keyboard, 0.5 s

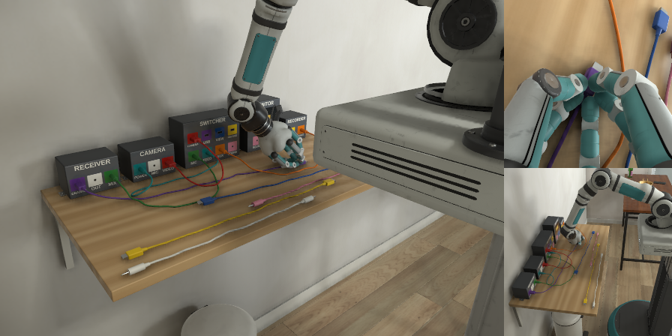R 132 398 1049, 63 71 33, 24 22 -94, 11, tips 0 -14 147, 14 -5 147, 9 12 147, -5 11 146, -11 -6 146. Base. Camera 1336, 0 38 93, 100 -1 0

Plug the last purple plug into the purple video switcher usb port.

> a3 f2 s1 x4 thumb 0 -1 0 index -8 4 2 middle 0 0 -1 ring -1 0 0 little 6 2 2
